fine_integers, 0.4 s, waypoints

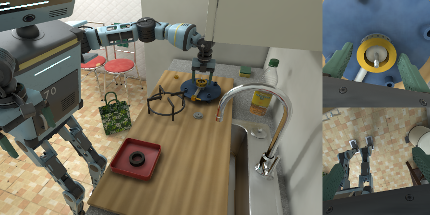R 334 -274 265, 0 0 -100, 0 -100 0, 110. L 609 454 102, -1 1 -100, 98 21 -1, 73. Base. Camera 819 -488 669, -34 71 -62, 91 41 -2
33363,-27442,26548,31415,4,13,11000,60906,45386,10158,-19643,-24301,-8,7252,0,0,0

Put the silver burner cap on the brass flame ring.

33375,-27439,26531,31413,5,5,11000,60918,45392,11120,-19826,-24160,-30,7252,-3,0,-1
